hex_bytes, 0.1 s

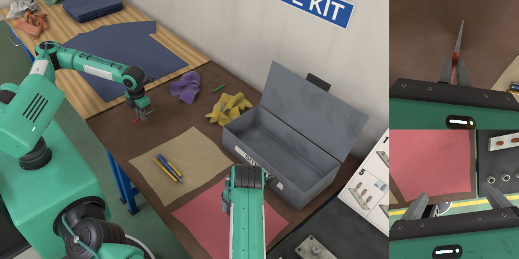R 112 857 463, 0 100 0, 62 0 -78, 110. L -248 958 1022, 1 100 1, 70 0 -71, 11. Base. Camera 1012, -1 71 70, 100 2 0

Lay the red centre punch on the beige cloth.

8008008008008008000007ED8487FD7FF802883F27800800800
